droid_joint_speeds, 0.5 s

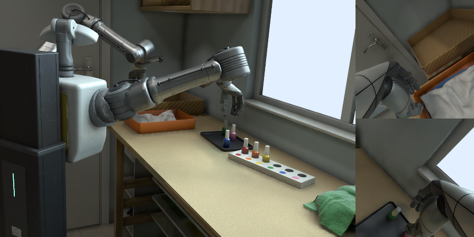R joints 109 85 -110 116 68 -63 83, 659 -399 124, -1 0 -100, 92 -39 0, 36, tips 14 24 134, 25 76 136, 6 76 135, -12 77 131. L joints 130 39 -105 112 108 -86 144, 571 37 167, -5 -9 -99, -54 -84 10, 28, tips 15 -28 134, 25 -72 135, 6 -73 136, -11 -73 131. Torso joints 526. Base. Camera -917 -1008 517, 85 47 -25, 50 -87 5

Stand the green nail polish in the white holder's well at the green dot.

[-0.16, -0.17, -0.06, -0.06, -0.20, 0.11, 0.22, 0.65, 0.000, 0.000, 0.000, 0.000, 0.000, 0.000, 0.000, 0.000, 0.000, 0.000, 0.000, 0.000, 0.00, 0.00, 0.00, 0.00, 0.00, 0.00, 0.00, 0.73, 0.000, 0.000, 0.000, 0.000, 0.000, 0.000, 0.000, 0.000, 0.000, 0.000, 0.000, 0.000, 0.001, 0.000, 0.000, 0.000]
